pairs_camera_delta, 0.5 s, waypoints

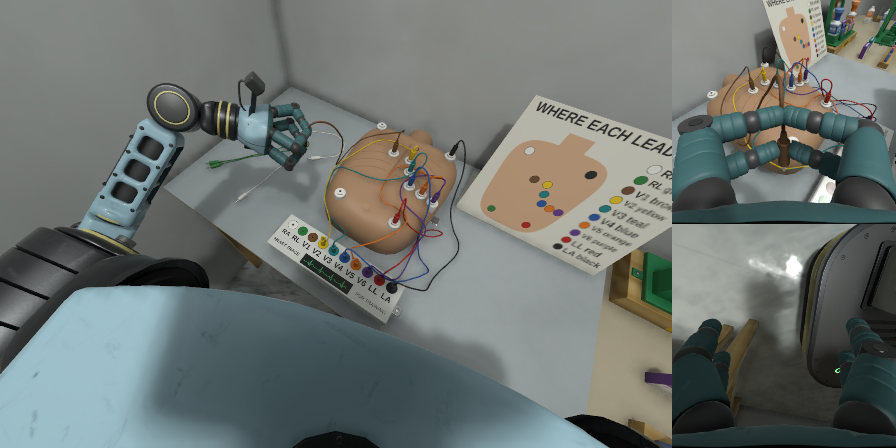R 240 664 700, -2 51 86, -96 -25 13, 112, tips 19 -66 131, 19 66 131, -19 66 131, -19 -66 131. L -43 -160 446, 93 9 36, 9 88 -46, 0, tips 19 4 107, 19 -6 107, -19 -10 107, -19 11 108. Base. Head 20 62. Camera 1359, 0 -47 -88

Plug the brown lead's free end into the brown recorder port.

R: position x=+0 y=+1 z=+0 thumb thumb_x=+0 thumb_y=+0 thumb_z=+0 index index_x=+0 index_y=+0 index_z=+0 middle middle_x=+0 middle_y=+0 middle_z=+0 ring ring_x=+0 ring_y=+0 ring_z=+0 | L: position x=+3 y=+145 z=+59 rotation rx=+1.2 ry=+17.9 rz=-4.3 thumb thumb_x=+0 thumb_y=-8 thumb_z=-7 index index_x=+0 index_y=+13 index_z=-10 middle middle_x=+0 middle_y=+13 middle_z=-10 ring ring_x=+0 ring_y=-14 ring_z=-11 | base forward=+0 left=+0 turn_left=+0.0 | head pan=-0.1 tilt=+0.0
